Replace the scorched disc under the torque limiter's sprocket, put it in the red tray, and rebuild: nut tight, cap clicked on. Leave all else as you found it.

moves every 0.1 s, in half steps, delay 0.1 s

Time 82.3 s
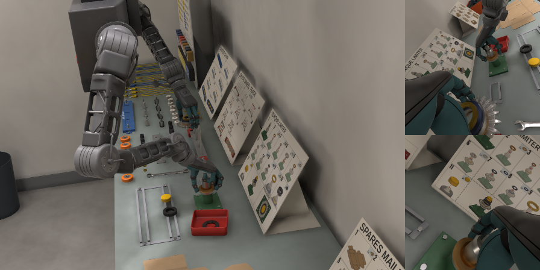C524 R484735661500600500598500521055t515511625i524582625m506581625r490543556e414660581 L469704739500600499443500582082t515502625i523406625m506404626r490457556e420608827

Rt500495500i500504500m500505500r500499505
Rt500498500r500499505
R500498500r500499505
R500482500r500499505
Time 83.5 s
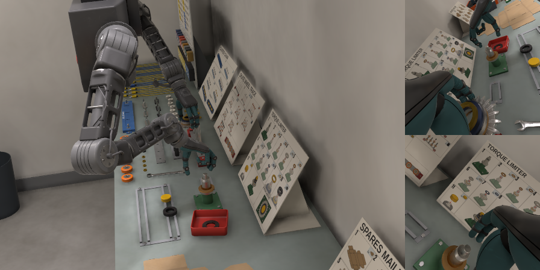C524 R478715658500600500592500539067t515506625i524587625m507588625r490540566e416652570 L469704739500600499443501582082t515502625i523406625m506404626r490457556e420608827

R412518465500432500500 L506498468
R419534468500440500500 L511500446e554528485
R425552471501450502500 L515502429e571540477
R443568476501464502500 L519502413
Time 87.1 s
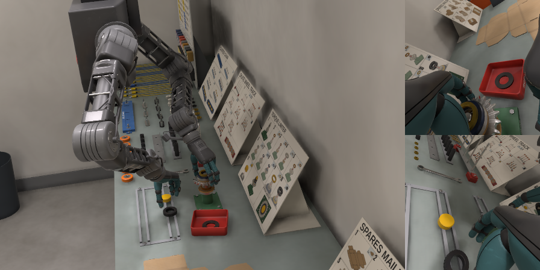C524 R450735648500600500552500586067t515506625i524587625m507588625r490540566e423634554 L484725660505600503438501578082t515502625i523406625m506404626r490457556e463655767

L501506502500526500500
L503506501500524500500
L500506500500518500500
L500508500500510500500
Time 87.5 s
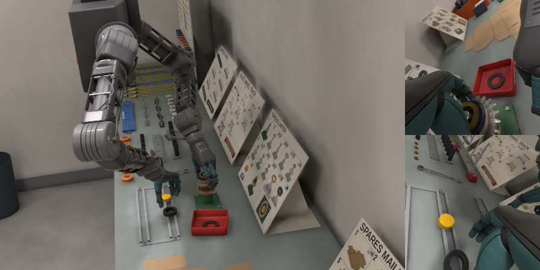C524 R450735648500600500552500586067t515506625i524587625m507588625r490540566e423634554 L484727661505600502452501588082t516502625i523406625m506404626r490457556e467651768

L500508500500502500500
L500508500500490500500
L499508498500482500500
L499508498500476500500
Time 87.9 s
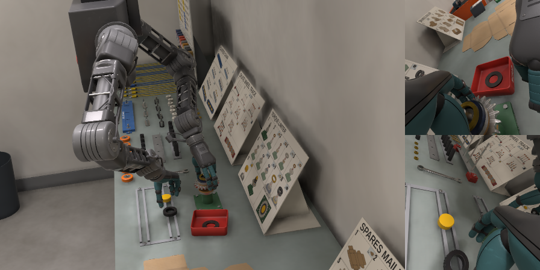C524 R450735648500600500552500586067t515506625i524587625m507588625r490540566e423634554 L484729661506600502452501588082t515502625i523406625m506404626r490457556e467651767

L498506501500474500500
L498504501499476498500
L497502499499480498500e483516492
L501500497500486500500
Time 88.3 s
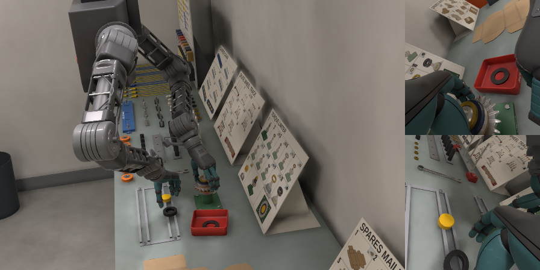C524 R450735648500600500552500586067t515506625i524587625m507588625r490540566e423634554 L484731661505600503438501579082t515502625i523406625m506404626r490457556e461657766

L502500496
L503500498500504500500
L504498500500514500500
L504498502500520500500
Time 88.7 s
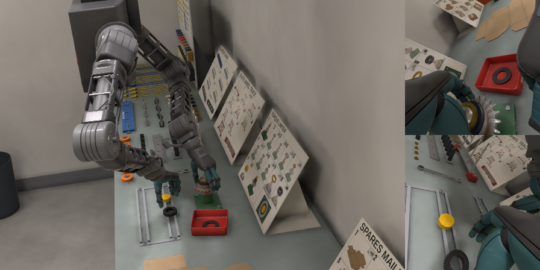C524 R450735648500600500552500586067t515506625i524587625m507588625r490540566e423634554 L484732660505600503435501576082t515502625i523406625m506404626r490457556e460658765

R500502500 L504498502500524500500
R501512502 L502498503500526500500
R503526505 L500498504500526500500
R505536504 L499498503500518500500
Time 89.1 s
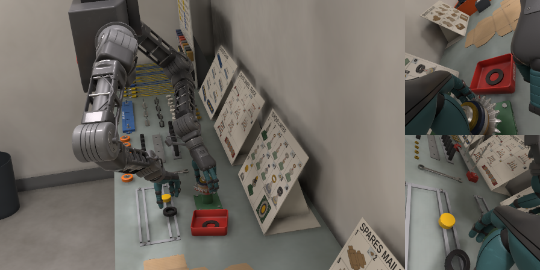C524 R450737648500600500552500586067t515506625i524587625m507588625r490540566e423634555 L484732661505600502449501586082t516502625i523406625m506405626r490457556e464654767

R503538501 L498498501500510500500
R500536500 L499500498500500500500
R500532500 L501500497500492500500t500452494i498529499
R500526500 L501502497500482500500
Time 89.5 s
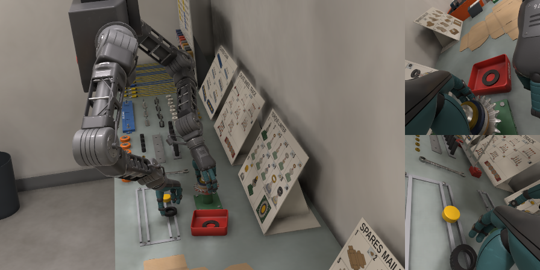C524 R451744648500600500552500586067t515506625i524587625m507588625r490540566e421639558 L484732661505600502453501589082t516502625i523406625m506405626r490457556e466652767

R500520500 L502502499500478500500
R500510500 L500502500500484500500
Le499502498
hold
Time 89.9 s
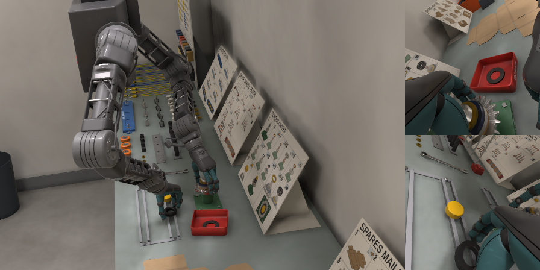C524 R451748648500600500552500586067t515506625i524587625m507588625r490540566e421642560 L484733661505600502443501582082t514502625i524406626m506404626r490457556e462656766

hold
Rt500505500i500494500m500494500 L500500500t502463498i498522500m500518498
Rt500511500i500488500m500488500 Lt500488501i499507501m500506500
Rt500511500i500499500m500488500 Lt500501500i500499500m500499500
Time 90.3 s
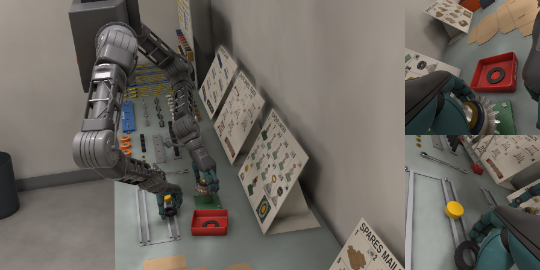C524 R451747648500600500552500586065t515507625i524587625m507586625r490540566e421642560 L484733661505600502443501582082t514502625i524406626m506404626r490457556e463655766

Rt500510500i500502500m500488500 L500500500t500503500i500497500m500497500
Rt500505499i500496500m500498499 Lt500504500i500495500m500495500
Rt502521496i499485499m499492497r500500498 Lt501507499i499492500m500490500r500502504
Rt503537489i498476497m499484494r500500497 Li499492499m500492500r500501505
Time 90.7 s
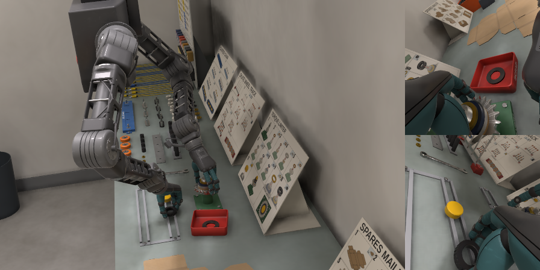C524 R451747648500600500552499586050t515516625i524585626m507576625r490540566e421642560 L484733661505600502443501582092t514507624i524401625m506400626r490457556e463655766

Rt503540486i499476496m499481493 Lr500500506
Rt500541484i500474495m500476491r500500497 Lr500501506
Rt497539485m500474491r500500497
Rt496539485 L500498500r500501503
